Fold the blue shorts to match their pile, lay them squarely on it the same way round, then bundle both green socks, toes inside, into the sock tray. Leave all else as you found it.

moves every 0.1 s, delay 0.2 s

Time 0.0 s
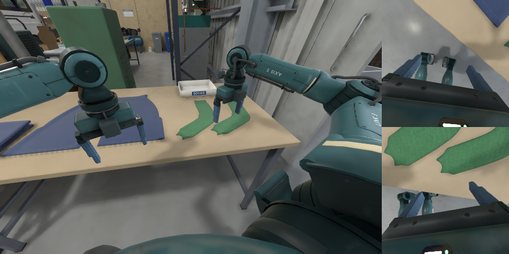C538 R537580361501600500585500553110e597541320 L452575312500600500584500554110e399533261 E467538

hold
E510499
E535497
E568494
E599491
E618490
E618490
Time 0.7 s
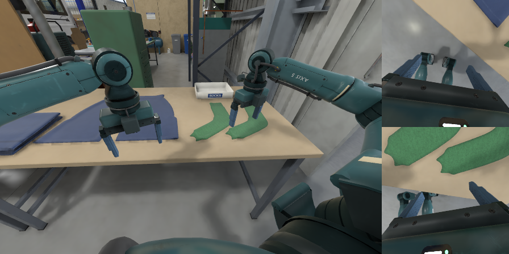C537 R559581353501600499592500538110e611542302 L466575319500600500592500539110e406533277 E477537

E599491
E566494
hold
hold
hold
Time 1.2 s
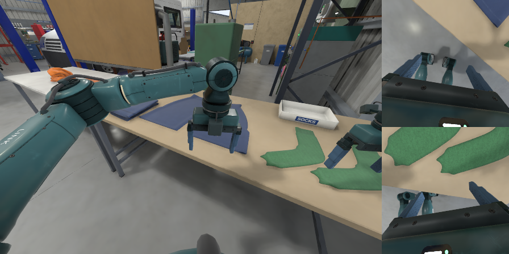C534 R614582306500600499599500487110e634543236 L517576323500600500599500488110e443534317 E507534

hold
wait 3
B501501499
B502503498
B503507497
B504510496
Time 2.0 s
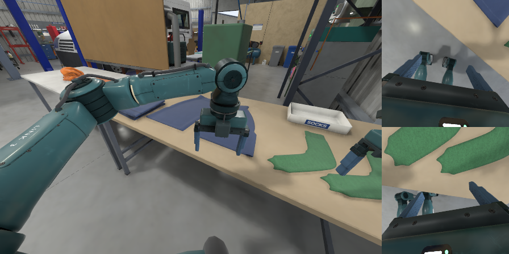C534 R616582303500600499599500484110e634543232 L519576323500600500599500485110e446534318 E509534

B506513494
B508515493
B509518491
B510521490
B511524489
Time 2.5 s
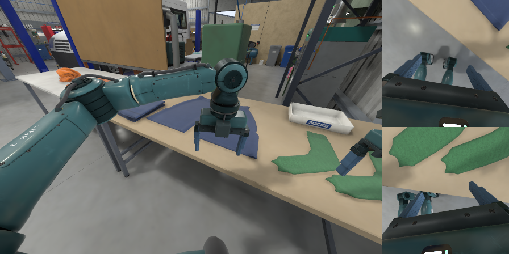C534 R616582303500600499599500484110e634543232 L519576323500600500599500485110e446534317 E509534

B513526488
B514527487
B515530486
B516532485
B517534484
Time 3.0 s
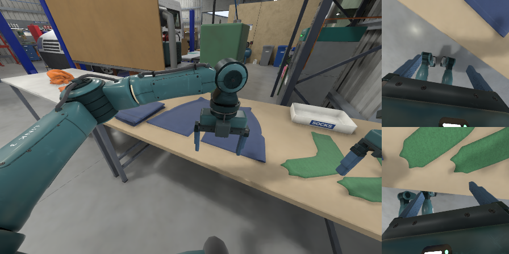C534 R616582303500600499599500484110e635543232 L519576323500600500599500485110e447534317 E509534

B518535483
B518536482
B519537482
B519539482
B520540481
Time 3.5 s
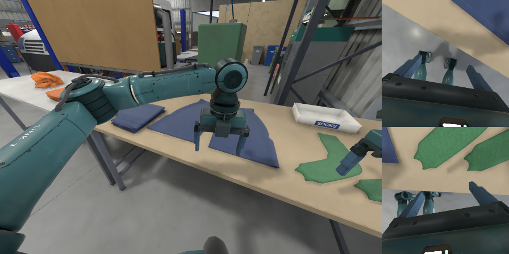C534 R616582303500600499599500484110e636543232 L519576323500600500599500485110e447534317 E509534

B520540481
B520539481
B520540481
B520540481
B520539481
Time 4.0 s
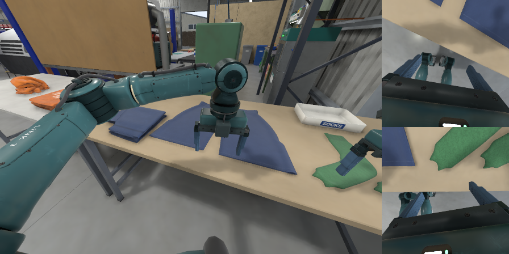C534 R616582303500600499599500484110e636543232 L519576323500600500599500485110e447534316 E509534

B520539481
B519538482
B518536483
B517535483
B517534484
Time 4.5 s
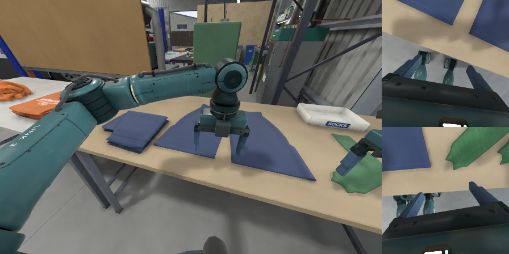C534 R616582303500600499599500484110e636543232 L519576323500600500599500485110e447534317 E509534

B516533485
B515531486
B514528486
B513526487
B512524488
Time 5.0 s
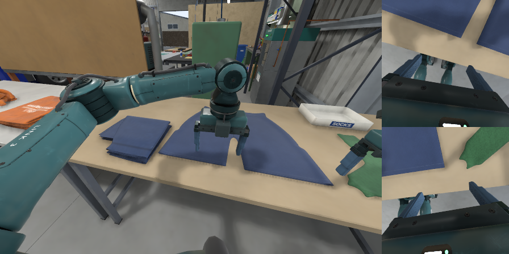C534 R616582303500600499599500484110e635543232 L519576323500600500599500485110e447534317 E509534

B511521490
B509518492
B508516493
B506513494
B505510495
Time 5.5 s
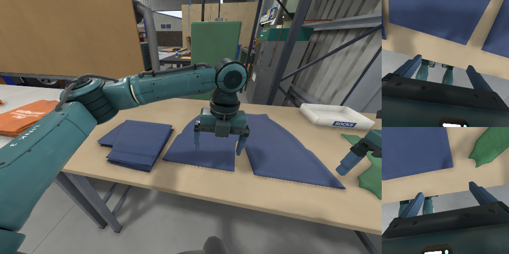C534 R616582303500600499599500484110e634543232 L519576323500600500599500485110e447534317 E509534

B503507496
B502505498
hold
hold
hold
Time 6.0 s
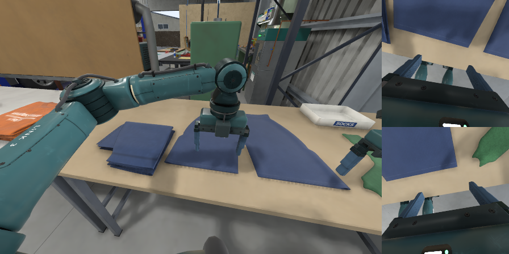C534 R616582303500600499599500484110e634543232 L519576323500600500599500485110e446534318 E509534

R500499500 L500499500
R500495500e500496500 L500496500e500496500
R500489500e500489500 L500489500e500489500
R500483500e500482500 L500483500e500482500
R500478500e500479500 L500478500e500479500
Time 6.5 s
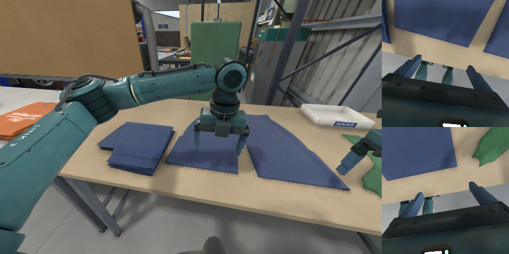C534 R616581303500600499599500484110e634543232 L519576323500600500599500485110e446535318 E509534

R500473500e500477501 L500473500e501476500
R500474500e500477501 L500473500e500476500
R500476500e500477500 L500476500e500476500
R500477500e500477500 L500477500e500477500
R500478500e500477500 L500478500e500477500
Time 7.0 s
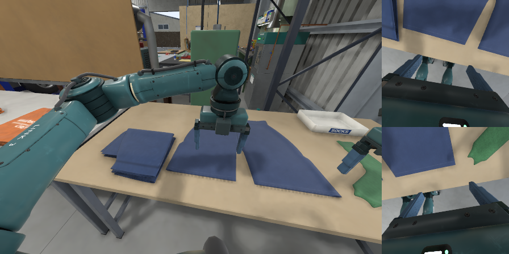C534 R616580303500600499599500484110e634544233 L519574323500600500599500485110e446535318 E509534

R500478500e500477500 L500478500e500478500
R500479500e500478500 L500479500e500478500
R500478500e500478500 L500479500e500478500
R500478500e500478500 L500478500e500478500
R500478500e500478500 L500478500e500478500
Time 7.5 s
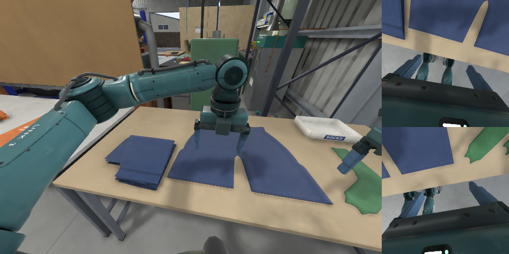C534 R616580303500600499599500484110e634544233 L519575323500600500599500485110e446535318 E509534

R500479500e500478500 L500479500e500479500
R500483500e500480499 L500483500e499481500
R500489500e500484499 L500489500e499486501
hold
hold
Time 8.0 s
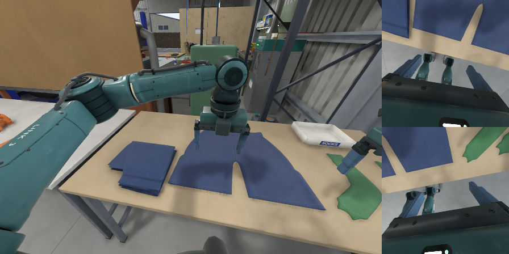C534 R616581303500600499599500484110e634543232 L519575323500600500599500485110e446534318 E509534

hold
hold
hold
L481504503
L463509507
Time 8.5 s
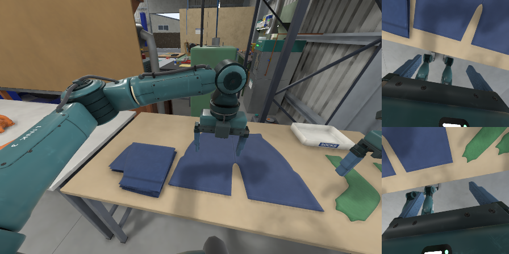C534 R616582303500600499599500484110e634543232 L519577323500600500599500485110e446535318 E509534

L454511509
L455511508
L456511508
L456511508e458506489
L455511508
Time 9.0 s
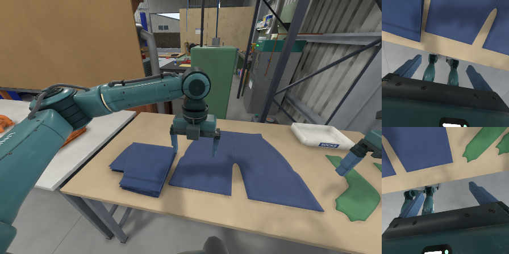C534 R616582303500600499599500484110e634543232 L500582326500600500599500485110e429539317 E509534

L455511508500501500500
L456511508
L456511508
L456511508
L455512508
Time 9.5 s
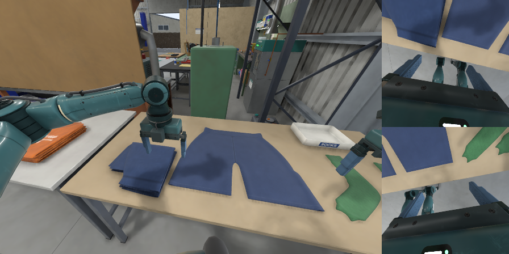C534 R616582303500600499599500484110e634543232 L476587331501600500599499484110e407543310 E509534

L455512508e470504476
L456511508e473503476
L456511508e475502475
L459510508
L474506505
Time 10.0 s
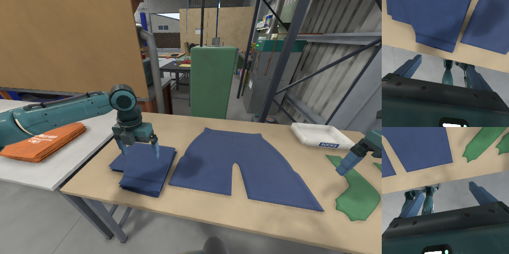C534 R616582303500600499599500484110e634543232 L452594335501600500599499484110e390546298 E509534

hold
L500500500
hold
E499502
E491518
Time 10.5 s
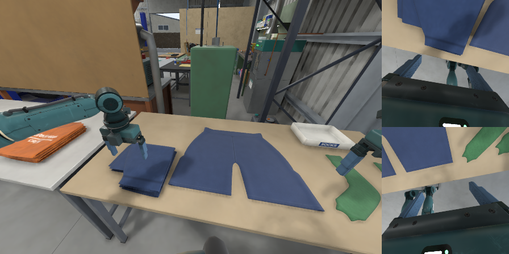C534 R616582303500600499599500484110e634543232 L443596336500600500599500484110e384547291 E509534

E478543
E468564
E467566
E477547
hold
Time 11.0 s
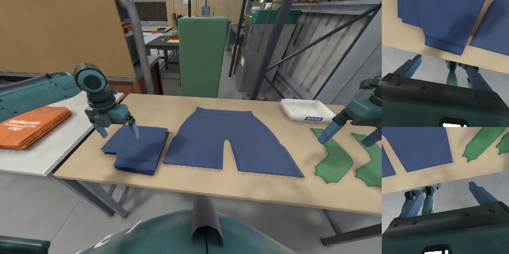C544 R609578314500600499600500493110e633539245 L434592332500600500600500493110e379543281 E504545

hold
hold
hold
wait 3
R500504500e500502500 L500504500e500504500
R500510500e500509500 L500510500e500510500
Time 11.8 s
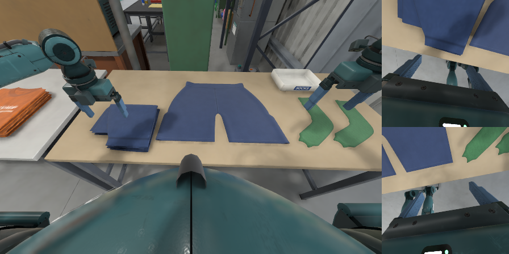C552 R603575322500600499600500499110e632536255 L427589329500600500600500499110e376540275 E500552

R500518500e500515500 L500518500e500516500
R500524500e500518499 L500523500e500519500
R500522500e500519499 L500522500e500520500
R500521500e500521500 L500521500e500521500
R500520500e500521500 L500520500e500521500
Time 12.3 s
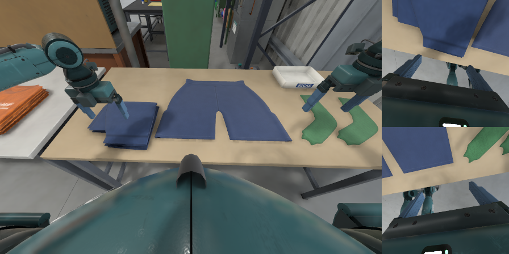C552 R603578322500600499600500499110e632535254 L427591329500600500600500499110e376540275 E500552

R500520500e500521500 L500520500e500521500
R500521500e500522500 L499522500e500521500
R500522500e500522500 L500522500e500522500
R500522500e500522500 L500522500e500522501
R500521500e500522500 L500521500e500522501
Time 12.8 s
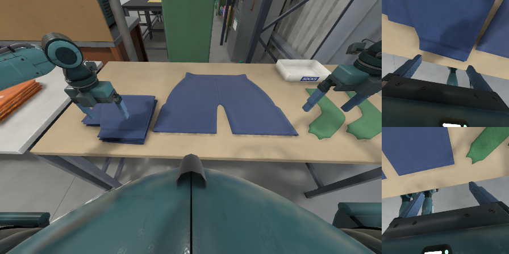C552 R603577322500600499600500499110e632535254 L427591329500600500600500499110e376540275 E500552

R500521500e500522501 L500521500e500522501
R500518500e500520501 L500518501e500520501
R500513500e500517501 L500513500e500516501
Re499510502 L500506500e500510501
Le500503500
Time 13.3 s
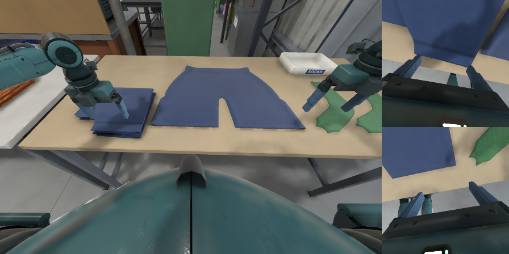C552 R603577322500600499600500499110e632536254 L427591329500600500600500499110e376540275 E500552

R500500500
hold
hold
hold
B500499501
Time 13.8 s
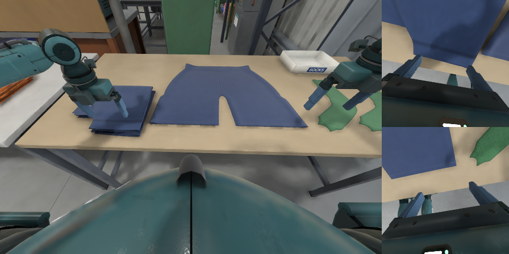C552 R603575322500600499600500499110e632536255 L427589329500600500600500499110e376541275 E500552

B499496504
B498493507
B498489509
B498486511
B497484514
B496481517
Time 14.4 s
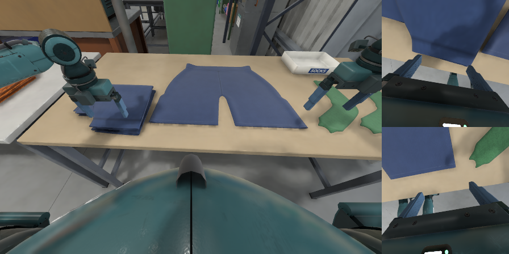C552 R603575322500600499600500499110e631536254 L427589329500600500600500499110e375541276 E500552

B496478519
B496476521
B495473523
B495471525
B495469527
